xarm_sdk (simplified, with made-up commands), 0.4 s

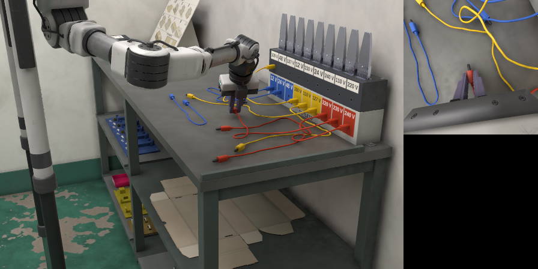R 706 -100 29, 10 42 -90, 97 -24 0, 13. Base. Camera 22 -1338 489, 39 85 -36, 91 -42 -1
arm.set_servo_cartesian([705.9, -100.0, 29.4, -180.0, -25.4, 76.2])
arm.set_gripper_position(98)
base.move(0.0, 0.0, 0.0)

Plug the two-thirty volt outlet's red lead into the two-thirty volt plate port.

arm.set_servo_cartesian([721.8, -136.3, 99.7, -180.1, -25.3, 51.0])
arm.set_gripper_position(3)
base.move(-0.1, 0.0, 0.0)
